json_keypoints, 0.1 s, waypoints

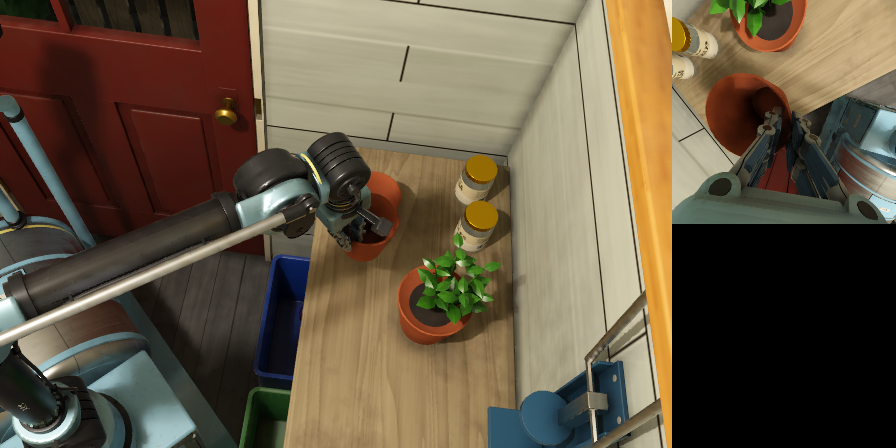R 345 594 238, 1 16 -99, 0 -99 -16, 13. Camera 727 175 1274, -34 35 -87, 62 78 7
{"arm": {"points": [343.8, 574.3, 356.1, 345.3, 610.2, 240.4, 345.4, 577.1, 235.0]}}

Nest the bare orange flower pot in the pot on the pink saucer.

{"arm": {"points": [319.0, 602.8, 356.3, 319.6, 631.2, 239.3, 319.7, 611.4, 236.2]}}
